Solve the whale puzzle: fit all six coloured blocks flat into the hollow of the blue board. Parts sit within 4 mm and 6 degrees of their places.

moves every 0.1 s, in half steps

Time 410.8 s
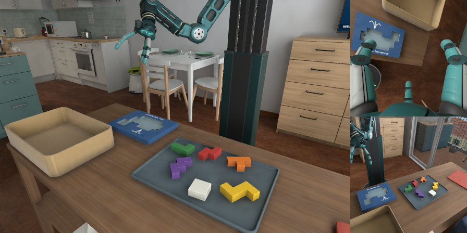C525 R452539508453586481439483577148t500416653i573542653m427542653e524520542

hold
B502500504
B507500514
B513500529
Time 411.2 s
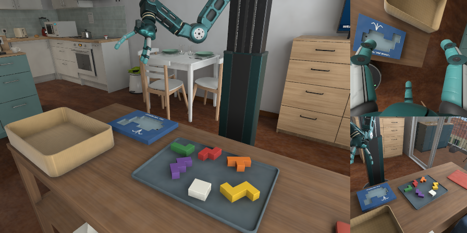C525 R453539503454586480437484576148t500416653i573542653m427542653e524520540

R498502494 B519501543
B525501555
R500502491 B530502563
B533502571
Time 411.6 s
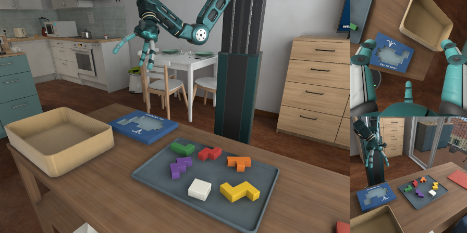C525 R459539471458586472425484564148t500416653i573542653m427542653e523520523

R503500497 B534502574
B534502574
B534502573
B532502568
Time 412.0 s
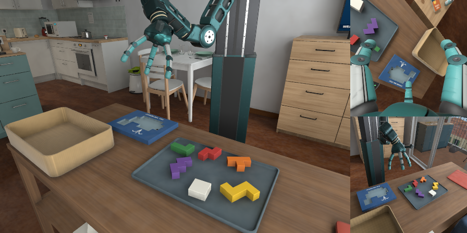C525 R476540434465586464413483546148t500416653i573542653m427542653e527520498

B528502559
B522501548
B517501535
R499496508 B511501523
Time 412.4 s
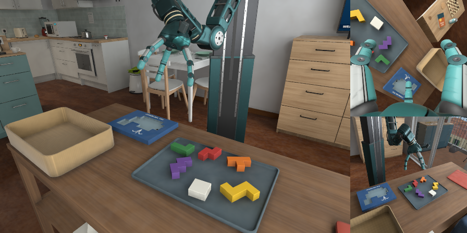C525 R490540412470586460407483533148t500416653i573542653m427542653e532520482

hold
R496498506
hold
hold
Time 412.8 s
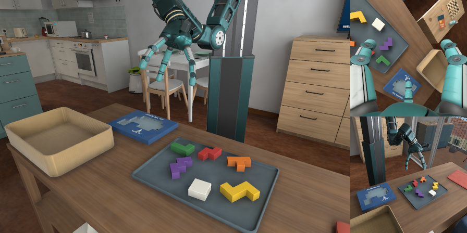C525 R490539413470586459407483533148t500416653i573542653m427542653e533520480

hold
hold
Rt500504500i496498500m504498500
Rt500513503i490494502m506496501
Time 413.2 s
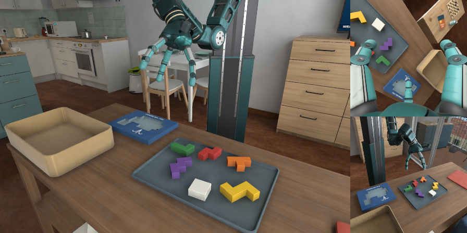C525 R490540412470586459407483533147t500418653i570541653m429541653e533520480

Rt500524506i489494502m507496501
Rt500525505i489494502m507496501
Rt500519502i490494500m507496500
Rt500511500i491495500m507496500
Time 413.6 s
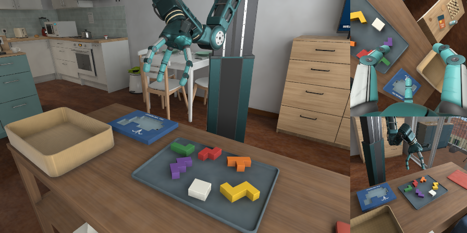C525 R490539412470586459407483533111t500445658i557533655m438536654e533520480

Rt500508498i492496499m507496499
Rt500509498i492496499m507496499
Rt500509497i493496498
Rt500511496
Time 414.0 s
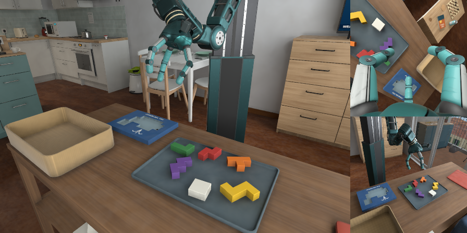C525 R490539412470586459407483533091t500456655i548528653m446531653e533520480

hold
Rt500505498
hold
R500508500e500508500
R500520500e500520500
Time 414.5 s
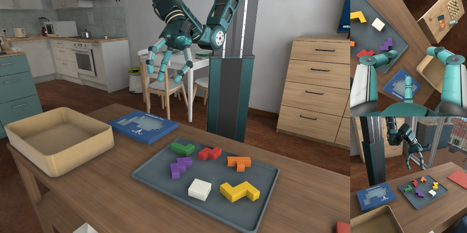C525 R490540412470586459407483533086t500463653i547527652m446531653e533521480

R500534500e500534500
R500546500e502542502
R500554500e504546504
R500548500e502544502
